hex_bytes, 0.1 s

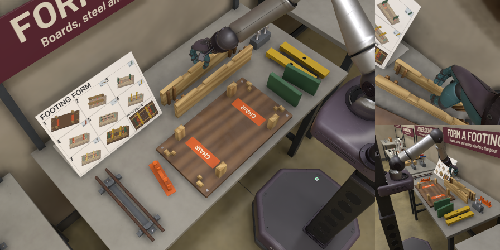R 38 1143 986, 1 100 0, -69 1 72, 29, tips 15 25 124, 23 69 125, 6 69 125, -10 40 65, -22 39 59. Base. Camera 2154, -1 85 52, 100 1 0

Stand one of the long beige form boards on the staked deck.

74B8A18A1800800800A83800800800800800800800800800800800800800800800800800800
